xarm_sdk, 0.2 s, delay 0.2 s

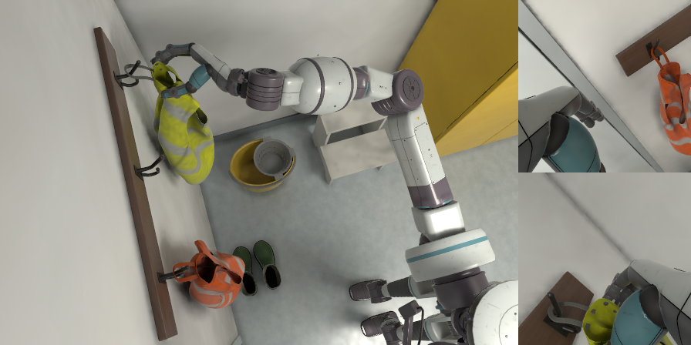R 678 -784 1711, 97 0 -23, 0 -100 0, 65, tips 21 15 153, 29 102 154, 5 99 154. L 504 -72 1819, 0 0 -100, -100 0 0, 119, tips 21 14 152, 30 -130 154, 6 -130 154. Camera 581 -221 2662, -6 -27 -96, -96 28 -2
right.set_servo_cartesian([678.1, -783.7, 1710.6, 179.8, -76.7, 0.3])
right.set_gripper_position(466)
right.move_thumb(20.7, 14.9, 153.0)
right.move_index(29.3, 102.2, 154.3)
right.move_middle(5.3, 98.8, 154.1)
left.set_servo_cartesian([504.3, -71.7, 1819.2, 180.0, 0.0, -90.0])
left.set_gripper_position(850)
left.move_thumb(21.4, 13.5, 151.9)
left.move_index(29.9, -129.6, 153.6)
left.move_middle(5.8, -130.1, 154.5)

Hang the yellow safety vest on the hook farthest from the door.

right.set_servo_cartesian([688.9, -782.7, 1691.0, 180.0, -82.7, 0.1])
right.set_gripper_position(360)
right.move_thumb(23.5, 52.0, 145.1)
right.move_index(29.0, 77.3, 150.5)
right.move_middle(5.9, 85.0, 151.1)
left.set_servo_cartesian([504.0, -70.7, 1819.4, 180.0, 0.0, -90.0])
